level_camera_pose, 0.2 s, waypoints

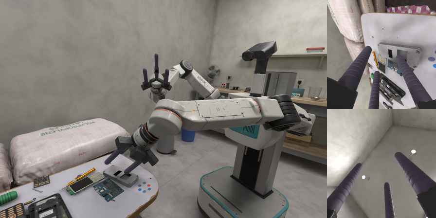R -32 -24 668, -1 -60 -80, 89 36 -28, 88. L -131 301 470, -62 74 26, 69 67 -29, 69. Camera 361, 1 23 97, 100 -6 0
R492494417499440420589536472088 L467575367438574526569567471069

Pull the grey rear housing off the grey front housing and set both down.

R492494417500440420589537472088 L467580367438575525569567471069
